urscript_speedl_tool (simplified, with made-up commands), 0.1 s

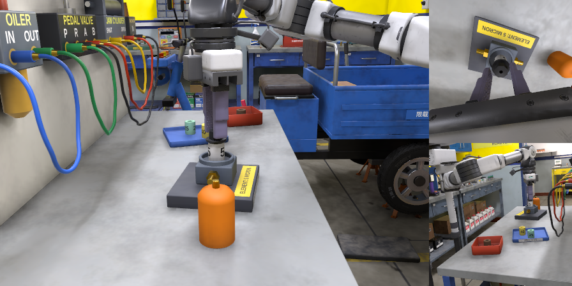R -2 159 603, 0 100 -1, 34 -1 -94, 32. Camera 266, -1 29 96, 100 2 0

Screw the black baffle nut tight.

speedl(in_tool([0.000, 0.000, 0.000, -0.03, 0.01, -1.63]), a=5)
rq_move(234)
